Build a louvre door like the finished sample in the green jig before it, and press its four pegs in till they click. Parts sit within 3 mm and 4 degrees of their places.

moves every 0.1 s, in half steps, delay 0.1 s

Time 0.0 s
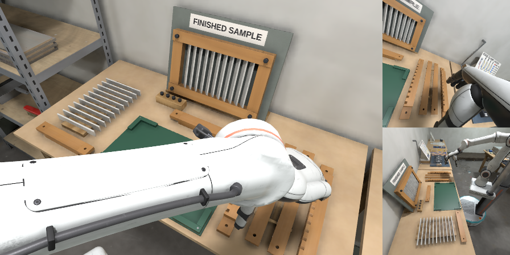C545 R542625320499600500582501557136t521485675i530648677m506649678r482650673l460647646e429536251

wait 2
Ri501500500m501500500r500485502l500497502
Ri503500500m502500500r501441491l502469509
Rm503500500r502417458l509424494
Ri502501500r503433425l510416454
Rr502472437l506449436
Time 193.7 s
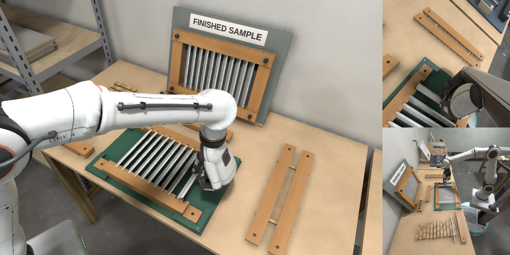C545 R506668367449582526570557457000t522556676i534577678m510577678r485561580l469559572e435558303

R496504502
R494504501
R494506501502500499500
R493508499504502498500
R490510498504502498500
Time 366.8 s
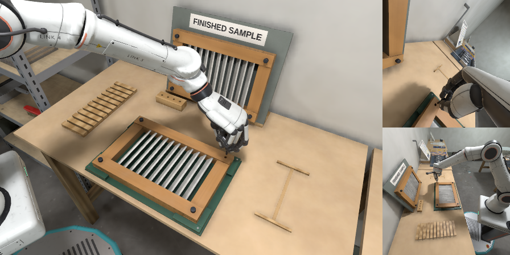C545 R528658386500599488594495465004t521555676i534580678m509580678r486561580l469560573e417543355

R496510497
R497512495
R498512496
R498512496
R497508499
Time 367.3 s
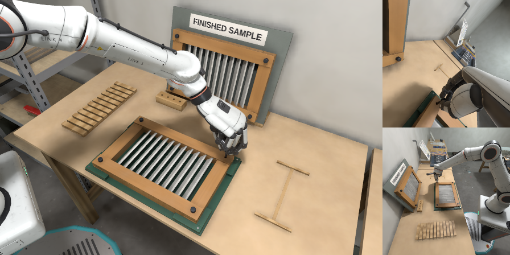C545 R528661386501599489594495465004t521555676i534580678m509580678r486561580l469560573e418544355

R497508499
R499506498
R499504498
R499502498t500516495
hold
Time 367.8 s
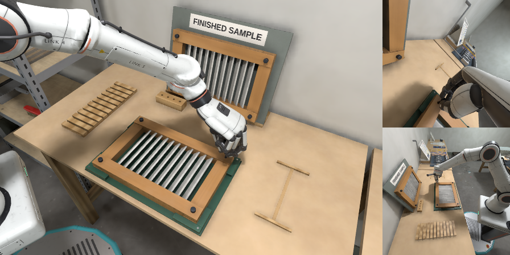C545 R528663386501599489594495465004t521555676i534580678m509580678r486561580l469560573e418545356

hold
hold
R499500498
R499504498
R499506498
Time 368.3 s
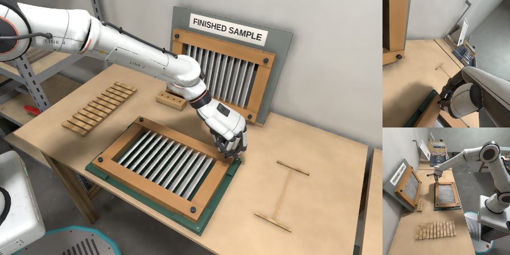C545 R528664386501599489594495465004t521555677i534579678m509580678r486561580l469560573e419545356

R499506498
hold
hold
hold
Rt501508498i499496499m500495498
Rt501500500i500499500m500499500
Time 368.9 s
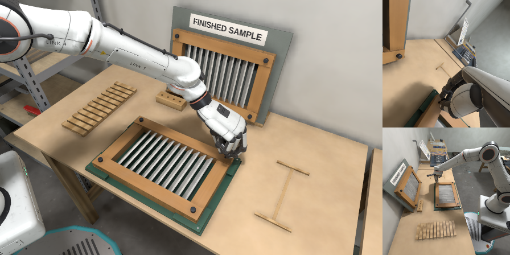C545 R528664386501599489594495465004t521554677i534579678m509581678r486561580l469560573e419545356

Rt500499500i500501500m500501500
Rt500499500i500502500m500502500
Rt500499500i500503500m500503500
Rt500498500i500503500m500503500
Rt500492500i500508500m500507500r500500504l501497503
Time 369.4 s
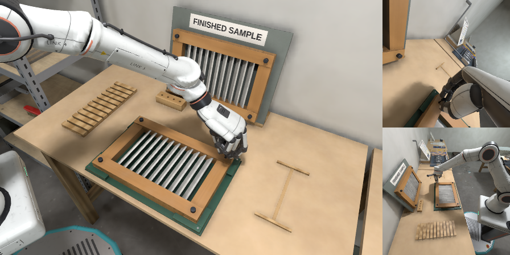C545 R528665386501599489594495465010t521552677i534583678m509584678r486561580l469560573e419546356

Rt500493500r500498505l500498504
Ri500503500m500502500r500497510l501497508
Rl500499505
Rr500500505
Rr500500503l501500502
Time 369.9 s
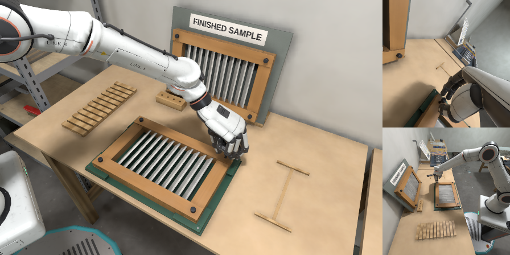C545 R528665386501599489594495465022t521545677i534588678m509588678r486558590l469556580e419545356

Rr500500503l501500502
Rl501500502
Rl500500502
R499496498
R499490498l500499502
R499482498
R499474498
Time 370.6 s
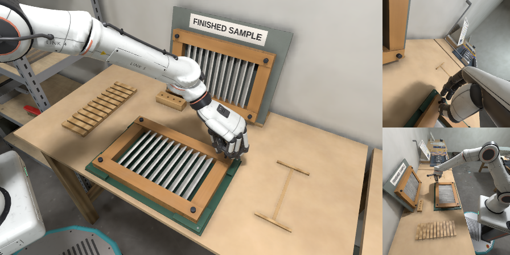C545 R528664386501599489594495465022t521545677i534588678m509588678r486558593l469555584e418545355

R507476496501500502500l501500500
R520484494503500505500
R525496492501500506500
R523504493501500506500
R517510494502500504500
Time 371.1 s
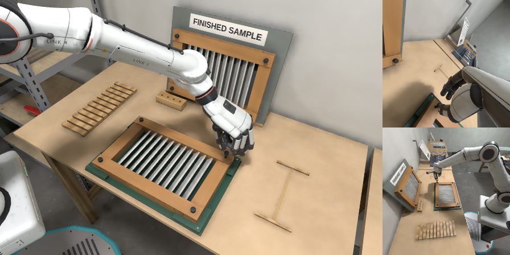C545 R532660385497599489594499465022t521545677i534588678m509588678r486558593l470555585e421547355

R507512496
R499516498
R497516499t501500500
R499520498
R499518498
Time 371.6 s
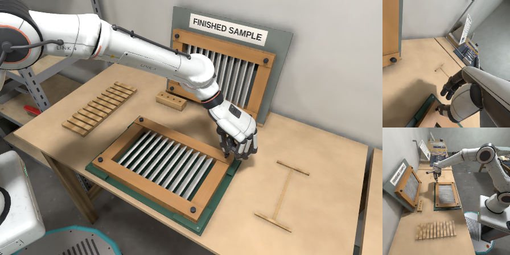C545 R534663384496599490594500465022t521545677i534588678m509588678r486558593l470555585e423549355

R496524497t501501499
R496528497
R496530497t502502500
R498524496t503503500
hold
